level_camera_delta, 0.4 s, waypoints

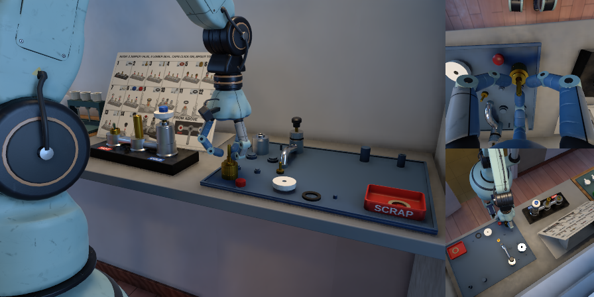R 9 251 682, 0 100 0, -50 0 87, 25, tips 0 -23 133, 17 9 132, -16 9 132. Base. Camera 308, -1 32 95, 100 2 0

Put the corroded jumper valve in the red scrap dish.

R486446507500500500506t500500499i504502500m495503500 B500500500
